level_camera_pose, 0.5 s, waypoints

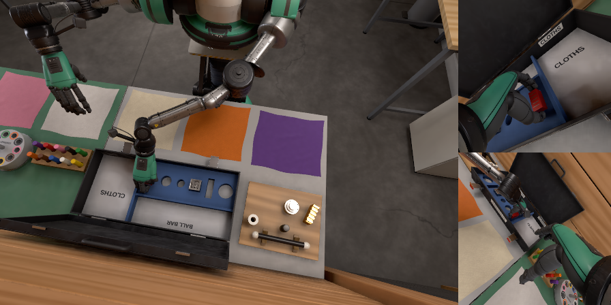R -444 627 425, 0 100 0, 27 0 -96, 96, tips 15 -12 123, 21 106 124, 4 106 125, -13 107 122, -28 104 102. L -285 835 211, 0 100 -1, 16 1 99, 58, tips 15 -10 124, 24 -83 125, 7 -83 125, -10 -41 62, -22 -40 55. Base. Camera 1687, 1 94 35, 100 -1 0
R389657356500600500527500404096t500500500i500500500m500500500r500500500l500500500 L429709303500600499516501599058t500500500i500500500m500500500r500500500l500500500 B500500500

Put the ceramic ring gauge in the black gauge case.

L429706303500600499516501599058r500500504l501501503
